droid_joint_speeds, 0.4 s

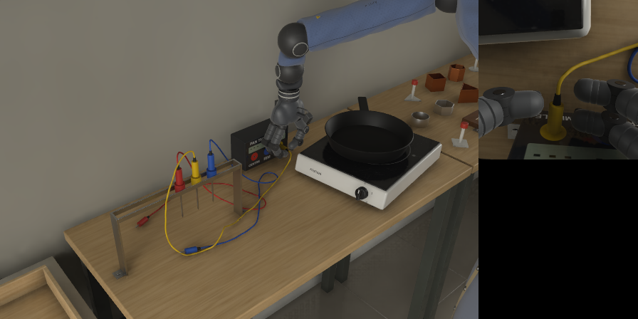R joints 118 47 -125 102 -73 15 67, 770 -375 895, 0 0 -100, 27 96 0, 25, tips 0 -24 158, 15 23 160, -15 23 160. Torso joints 590. Base. Camera 127 800 1727, 48 -69 -54, -83 -56 -1

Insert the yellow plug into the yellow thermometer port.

[0.00, 0.01, 0.00, 0.00, 0.00, 0.00, 0.03, 0.84, 0.000, 0.000, 0.000, 0.000, 0.000, 0.000, 0.000, 0.000, 0.000, 0.000, 0.000, 0.000, 0.000]
